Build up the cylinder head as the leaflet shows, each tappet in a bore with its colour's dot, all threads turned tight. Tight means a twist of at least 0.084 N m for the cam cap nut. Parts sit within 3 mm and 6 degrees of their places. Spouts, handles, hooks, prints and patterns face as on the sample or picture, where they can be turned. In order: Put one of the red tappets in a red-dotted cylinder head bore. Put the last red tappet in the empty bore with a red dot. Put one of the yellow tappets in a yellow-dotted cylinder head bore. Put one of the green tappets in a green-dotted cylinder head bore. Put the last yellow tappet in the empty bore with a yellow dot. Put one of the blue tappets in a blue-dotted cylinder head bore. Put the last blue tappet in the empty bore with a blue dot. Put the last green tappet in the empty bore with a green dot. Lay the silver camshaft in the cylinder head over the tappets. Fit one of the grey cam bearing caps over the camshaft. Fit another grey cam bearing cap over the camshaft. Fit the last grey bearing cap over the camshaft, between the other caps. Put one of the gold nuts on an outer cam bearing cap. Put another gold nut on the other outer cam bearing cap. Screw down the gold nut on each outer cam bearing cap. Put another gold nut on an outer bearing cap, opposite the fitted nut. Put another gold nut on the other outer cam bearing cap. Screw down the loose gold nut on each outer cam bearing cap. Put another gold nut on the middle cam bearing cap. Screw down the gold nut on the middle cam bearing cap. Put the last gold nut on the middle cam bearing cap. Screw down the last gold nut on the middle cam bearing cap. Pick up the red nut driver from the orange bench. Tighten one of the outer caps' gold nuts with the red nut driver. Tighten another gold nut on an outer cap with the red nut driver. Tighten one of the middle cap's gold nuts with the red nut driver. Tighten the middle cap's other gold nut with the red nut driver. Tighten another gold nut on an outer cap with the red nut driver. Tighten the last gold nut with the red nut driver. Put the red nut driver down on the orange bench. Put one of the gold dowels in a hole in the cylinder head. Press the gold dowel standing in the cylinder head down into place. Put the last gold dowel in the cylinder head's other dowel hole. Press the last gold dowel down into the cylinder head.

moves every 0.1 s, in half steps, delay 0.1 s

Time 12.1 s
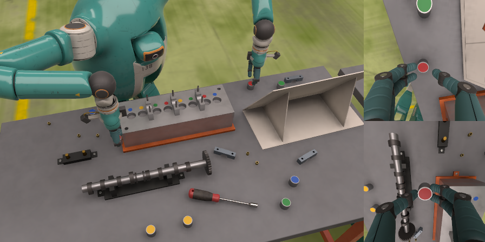C551 R451704404500600499470500595022t500480645i512519647m488519646e380635393 L572730494500600499498499400032t500525645i512477646m488477646e561636559

R567472578500492500500
R567472578500492500500
R567478580502494499500
R566486579502494499500e611468497
R565498577502494499500e613470506
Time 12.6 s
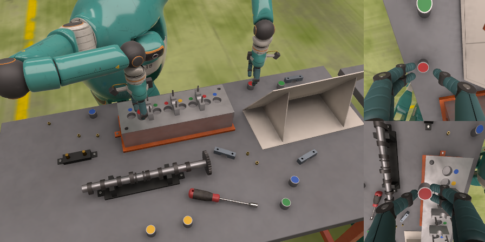C551 R469697426500600500464500593022t500480645i512519647m488519646e409626388 L572730494500600499498499400035t500526646i512475646m488475646e561636559

R563518571502494499500e614484512
R557536565502494499500e608498513
R545548552
R532554536500498500500
R519546521
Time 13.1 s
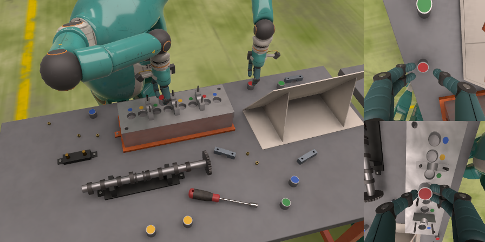C551 R484705443499600500460500592022t500480645i512519647m488519646e436626391 L572730494500600499498499400035t500526646i512475646m488475646e561636559

R508534509
R501518502
R499508498
R500502500
hold
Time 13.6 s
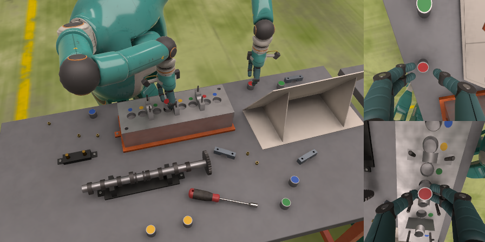C551 R485712444499600500460500592022t500480645i512519647m488519646e439629391 L572730494500600499498499400035t500526646i512475646m488475646e561636559

hold
hold
R500502500 L498506501
R500508500502498499500 L497512502
R500516500 L497520502
R502522499 L497526499
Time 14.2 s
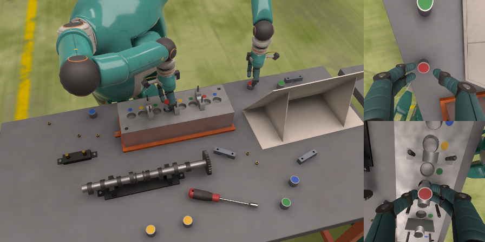C551 R485713445500600501459499591022t500480645i512519647m488519646e439630390 L572733494500600499498499400035t500526646i512475646m488475646e562637558

R500524500 L497528499
R500522500 L500526500
R502518499 L501518502
R503514498i500491497m500495499 L500510500
hold
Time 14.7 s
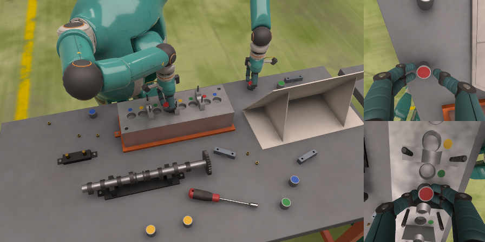C551 R485718445500600501459499591022t500481645i512521647m488519646e441632390 L572738494500600499498499400035t500526646i512475646m488475646e562640557

Rt500507498i500489496
hold
hold
R504502499
R503498501
